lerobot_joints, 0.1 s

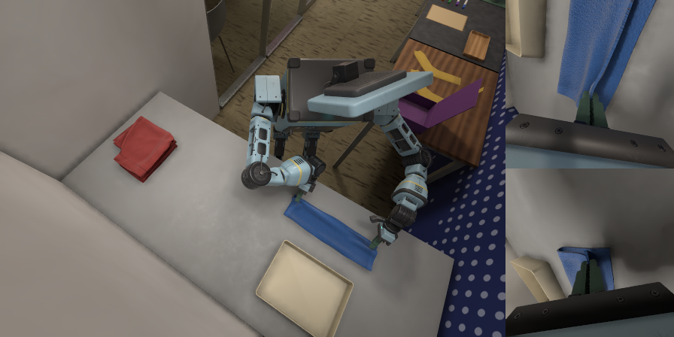R joints 114 13 -112 124 -128 101 57, 408 -78 814, 50 -27 -83, -69 46 -56, 4. L joints 80 45 -56 90 63 -59 -88, 639 245 815, 48 -32 -82, -67 46 -58, 3. Torso joints 389. Base. Camera 749 -358 1907, -42 5 -90, 3 100 4
{"right_j1.pos": 113.9, "right_j2.pos": 13.2, "right_j3.pos": -112.4, "right_j4.pos": 123.6, "right_j5.pos": -127.8, "right_j6.pos": 100.7, "right_j7.pos": 57.4, "right_grip.pos": 3, "left_j1.pos": 80.1, "left_j2.pos": 45.2, "left_j3.pos": -56.4, "left_j4.pos": 89.9, "left_j5.pos": 62.9, "left_j6.pos": -58.8, "left_j7.pos": -88.1, "left_grip.pos": 3, "t1.pos": 388.7, "forward.pos": 0.0, "left.pos": 0.0, "turn_left.pos": 0.0}

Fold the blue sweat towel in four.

{"right_j1.pos": 113.7, "right_j2.pos": 12.7, "right_j3.pos": -112.4, "right_j4.pos": 123.7, "right_j5.pos": -127.7, "right_j6.pos": 101.2, "right_j7.pos": 57.9, "right_grip.pos": 4, "left_j1.pos": 79.6, "left_j2.pos": 46.0, "left_j3.pos": -56.3, "left_j4.pos": 90.9, "left_j5.pos": 62.9, "left_j6.pos": -58.6, "left_j7.pos": -87.9, "left_grip.pos": 3, "t1.pos": 388.7, "forward.pos": -0.2, "left.pos": 0.1, "turn_left.pos": 0.0}
